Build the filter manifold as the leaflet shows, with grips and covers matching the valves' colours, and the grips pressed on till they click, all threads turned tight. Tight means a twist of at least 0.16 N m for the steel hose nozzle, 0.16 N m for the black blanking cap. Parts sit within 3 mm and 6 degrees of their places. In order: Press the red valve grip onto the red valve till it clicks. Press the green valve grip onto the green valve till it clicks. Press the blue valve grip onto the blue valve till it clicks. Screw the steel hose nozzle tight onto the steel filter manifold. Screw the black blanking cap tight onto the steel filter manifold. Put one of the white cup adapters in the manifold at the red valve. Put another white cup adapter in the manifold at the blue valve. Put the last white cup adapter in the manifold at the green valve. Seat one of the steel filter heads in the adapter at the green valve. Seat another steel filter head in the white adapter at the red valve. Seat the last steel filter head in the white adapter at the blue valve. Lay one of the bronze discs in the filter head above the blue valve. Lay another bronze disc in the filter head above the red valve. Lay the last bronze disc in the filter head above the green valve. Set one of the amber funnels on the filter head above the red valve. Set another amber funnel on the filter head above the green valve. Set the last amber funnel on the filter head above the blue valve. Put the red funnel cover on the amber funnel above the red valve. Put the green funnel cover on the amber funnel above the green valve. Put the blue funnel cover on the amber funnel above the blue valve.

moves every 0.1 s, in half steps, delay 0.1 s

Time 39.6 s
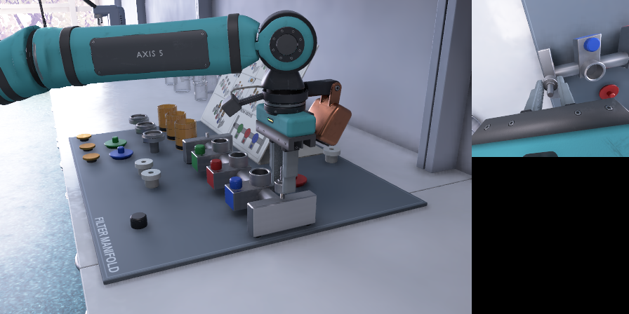C520 R517576419500600500460500592027

R497508501
R497508501
R497510501
hold
hold
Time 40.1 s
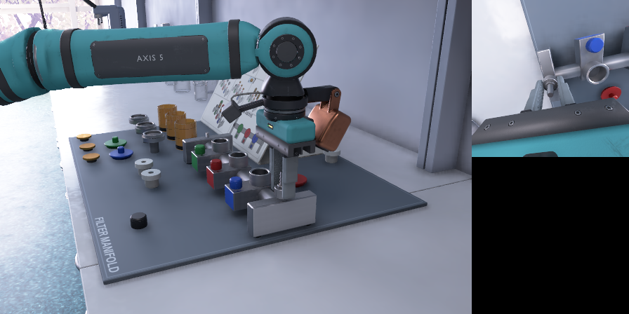C520 R517578419500600500460500592027

hold
R497500501500542500500
R497500501500584500500
R497500501500620500500
R498500500500632500500
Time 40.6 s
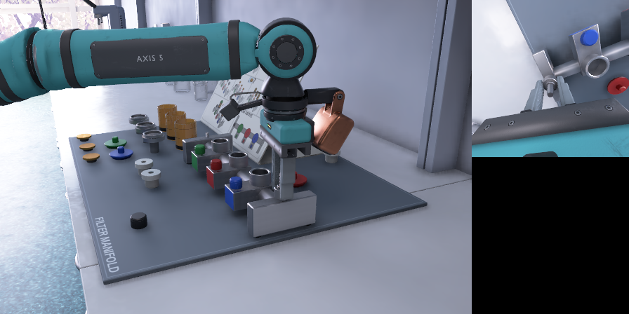C520 R517578419500600500492500600027

R498500500500636500500
R498500500500638500500
R498500501500638500500
R498500501500638500500
R498500501500638500500
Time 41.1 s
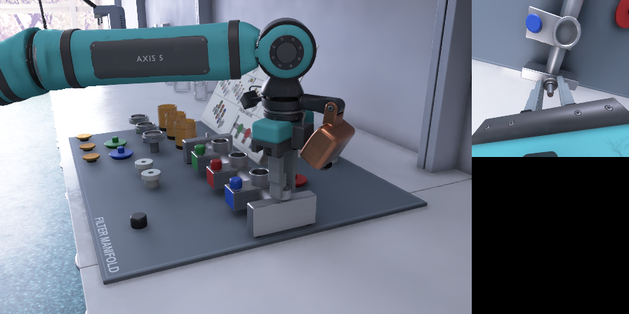C520 R517578419500600500575500566027

R499500502500640500500
R497498501500640500500
R497498501500640500500
R498498500500638500500
R498498500500638500500
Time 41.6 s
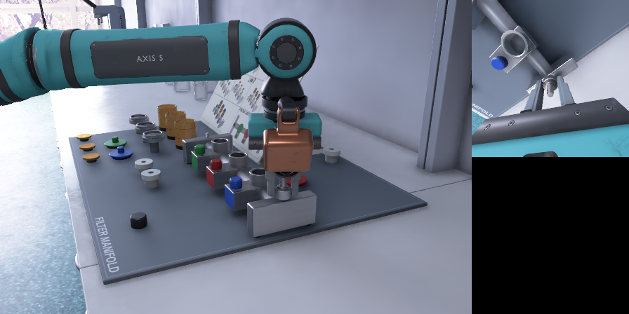C520 R517578419500600500598500478027

R498498500500638500500
R498498501500638500500
R498498501500638500500
R497498500500630500500
R497498501500596500500
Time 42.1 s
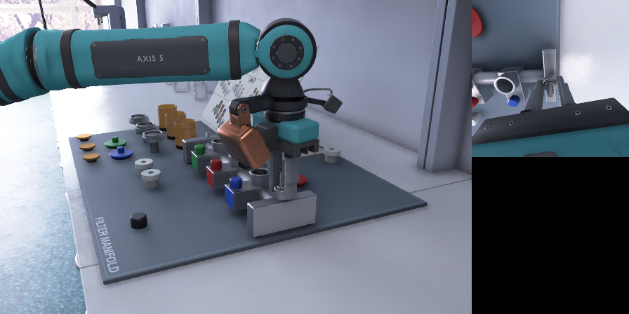C520 R517578419500600500540500408027

hold
hold
hold
hold
hold
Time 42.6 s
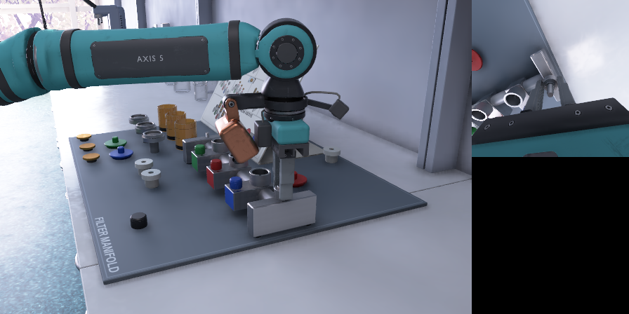C520 R517578419500600500518500402027

R498498500500500500510
hold
hold
hold
R498496502500492498500
R498496502500454498500
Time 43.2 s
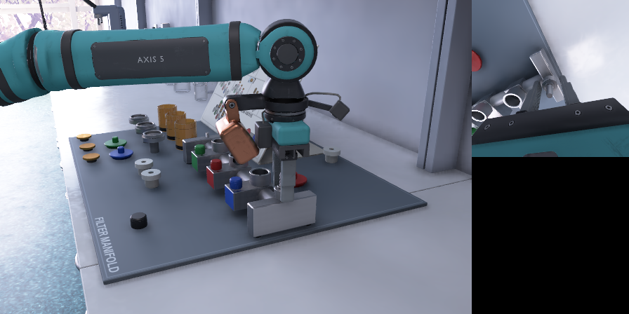C520 R517578419500600500518500402037

R498496502500410500500
R498496501498374500500
R497498501498356499500
R496498502498350499500
R496496502500348500500
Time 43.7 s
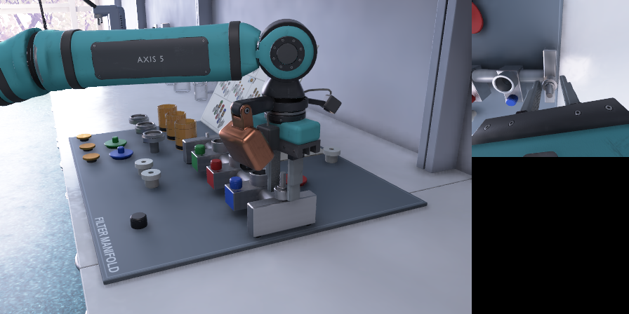C520 R517579419500600500581500442037

R497496502500348500500
R498496501500348500500
R498496500500350500500
R496496500500350500500
R496496501500348500500
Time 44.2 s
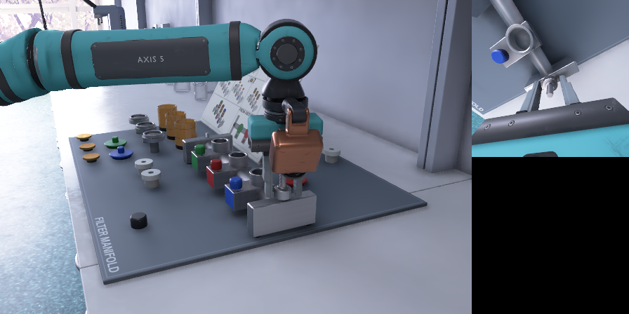C520 R517579419500600500595500530037

R497496501499348497500
R497496500500348497500
R499496501499348499500
R498496501500348500500
R498498501500348500500
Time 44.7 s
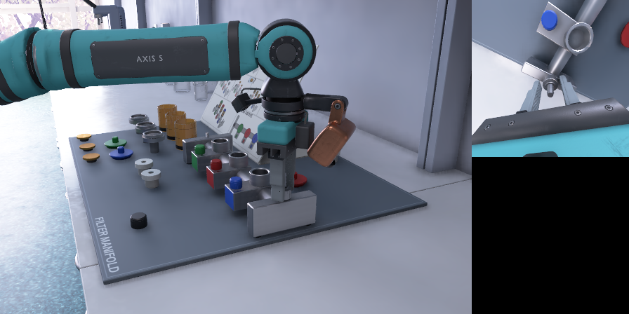C520 R517578419500600500523500597037

R496498500500348500500
R496496502500348500500
R498496501500348500500
R497496501500350500500
R497498500500350500500
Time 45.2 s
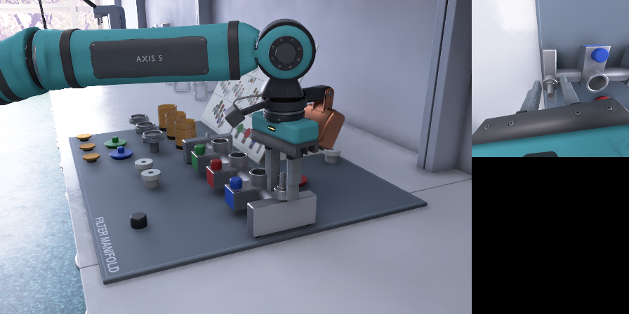C520 R517579419500600500421500561037

R497496500500348500500
R496496502500348500500
R498496500498348500500
R498498502498348500500
R498496502498348500500
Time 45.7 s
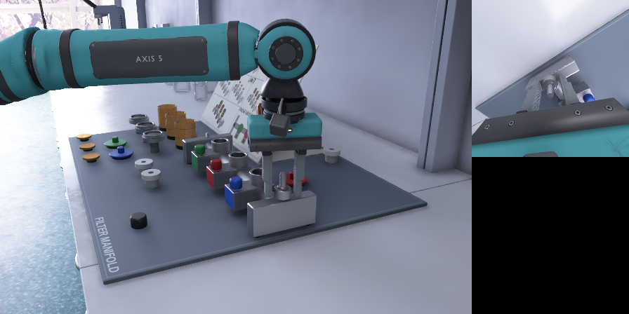C520 R517579419501600500407500463037

R497496501499348502500
R497496501499356502500
R497498500499394501500
R498498501500440500500
hold
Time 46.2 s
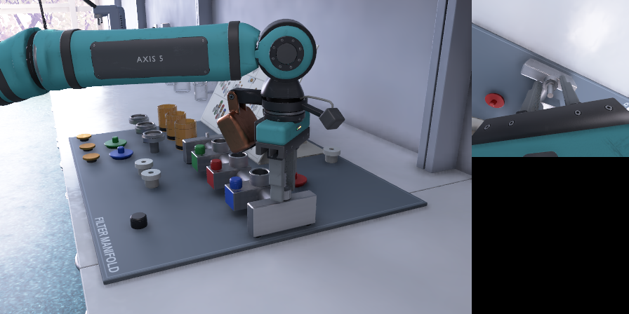C520 R517579419500600500466500406037

hold
hold
R496496501500500500463
hold
hold
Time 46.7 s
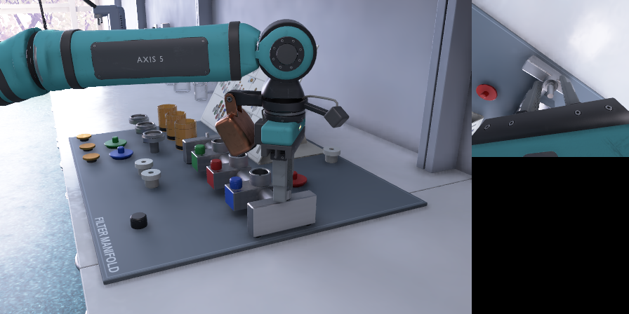C520 R517579419500600500469500405026

hold
R496496501500508500500
R496496501500546500500
R496496501500590500500
R496496501500626500500
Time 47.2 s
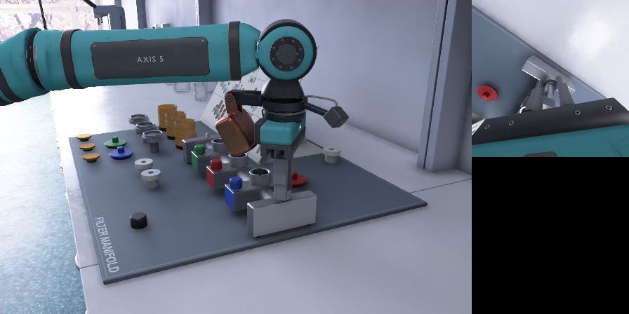C520 R517579419500600500452500412025

R498496501500644500500
R498496501500650500500
R497496500500652500500
R497496501500652500500
R498496501500652500500
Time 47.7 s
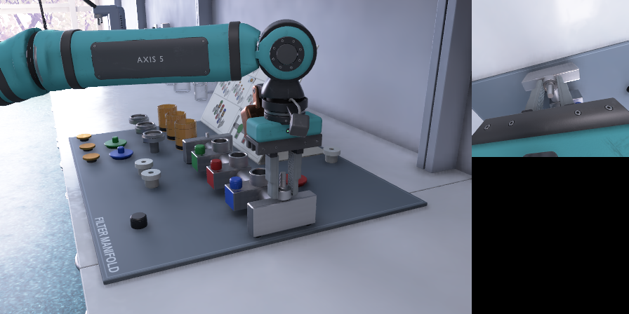C520 R517579419500600500400500493025

R498496502500652498500
R498496502500652498500
R499496503499652498500
R498496501500650500500
R499496501500650500500
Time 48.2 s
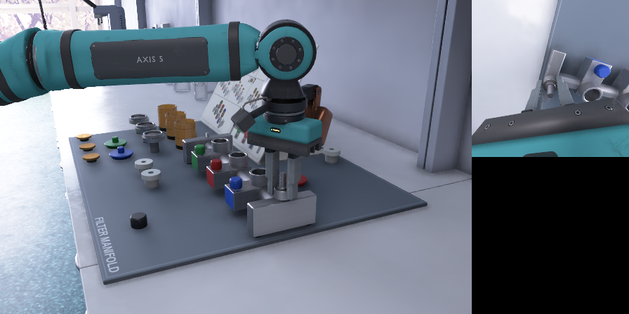C520 R517579419500600500435500576025

R499496502500652500500
R499494502500652500500
R500494502500652498500
R500494500500652498500
R500494500500652498500
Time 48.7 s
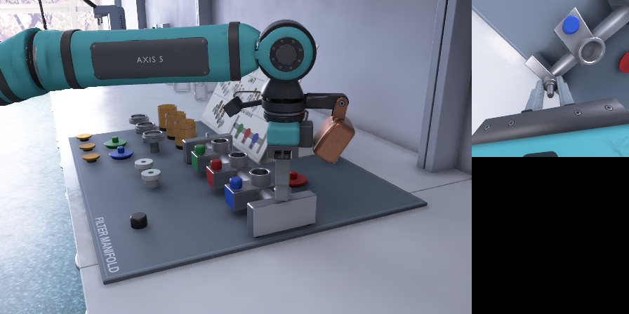C520 R517579419500600500532500595025

R500494500499652498500
R500494500499652498500
R500494500500652500500
R498494499500652500500
R498494499500652500500
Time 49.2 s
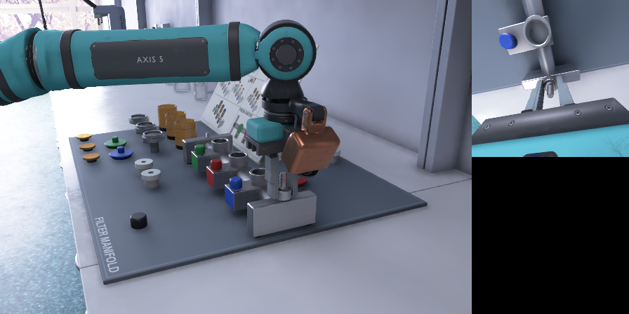C520 R517579419500600500599500511025

R498494500500652500500
R498494500500652500500
R498494501500652500500
R497494499500652500500
R497494500500644500500
